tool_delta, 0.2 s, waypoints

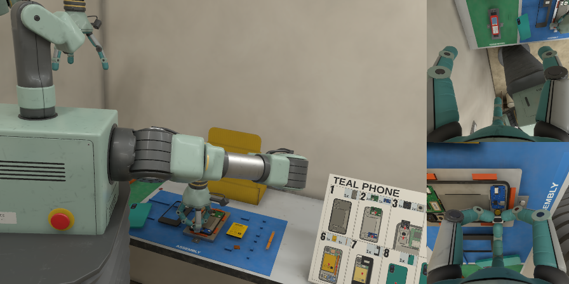R -11 648 1006, 0 100 0, -77 0 -64, 15, tips 0 -15 132, 14 7 133, -14 8 132. L -398 171 1110, 0 100 0, 100 0 7, 142, tips 0 82 147, 71 -41 147, -71 -41 147. Base. Camera 666, 2 33 94, 100 -7 0

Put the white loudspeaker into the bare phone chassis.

R500500501500500500499t500498500i500500500m500500500 L500500500 B500500500
